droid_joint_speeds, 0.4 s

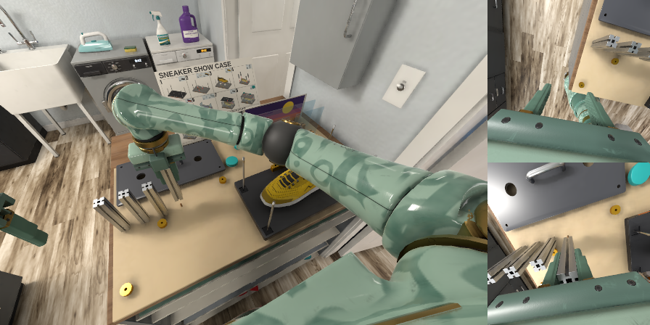R joints 75 4 -66 77 113 -133 119, 493 9 1018, 0 1 -100, -8 -100 -1, 24. L joints 130 58 -121 124 133 -95 89, 381 261 1099, 0 -1 -100, 0 -100 1, 66. Torso joints 378. Base. Head -26 47. Camera 125 -34 1414, 61 -30 -73, -43 -90 0

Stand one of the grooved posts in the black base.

[0.56, 0.33, -0.17, 0.25, 0.78, -0.13, 0.78, 0.88, 0.01, 0.00, 0.00, 0.00, 0.01, 0.00, 0.00, 0.40, -0.002, 0.000, 0.000, 0.000, 0.00, 0.00]
